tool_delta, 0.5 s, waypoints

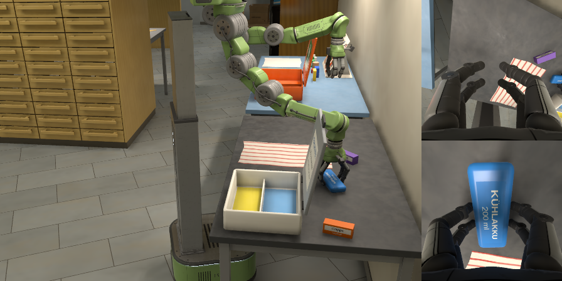R 470 915 1664, -1 100 0, -99 -1 -15, 60, tips 19 -38 146, 18 38 147, -18 38 146, -18 -38 146. L 591 620 2195, 0 100 0, 15 0 -99, 25, tips 18 21 146, 18 -20 147, -18 -20 147, -18 20 147. Base. Camera 939, -1 40 92, 100 3 0

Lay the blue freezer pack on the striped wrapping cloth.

R482505399501500501485t500516497i500476495m500475494r500525494 L500499500500500500501t500500500i500500500m500500500r500500500 B500500500
